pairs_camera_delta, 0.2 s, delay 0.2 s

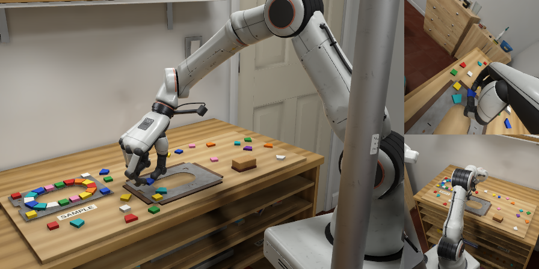R -149 135 1149, -1 94 33, -66 24 -71, 7, tips 24 47 154, 25 87 156, 9 64 89, -14 61 80, -31 59 72. Base. Camera 550, -1 -94 -33

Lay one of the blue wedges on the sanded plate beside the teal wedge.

position x=+9 y=+9 z=+12 rotation rx=+0.0 ry=-3.8 rz=-2.8 grip=-7 thumb thumb_x=+0 thumb_y=+5 thumb_z=-2 index index_x=+1 index_y=-5 index_z=-2 middle middle_x=+0 middle_y=-1 middle_z=+0 ring ring_x=+0 ring_y=+0 ring_z=+0 little little_x=+1 little_y=+0 little_z=+0 | base forward=+0 left=+0 turn_left=+0.0
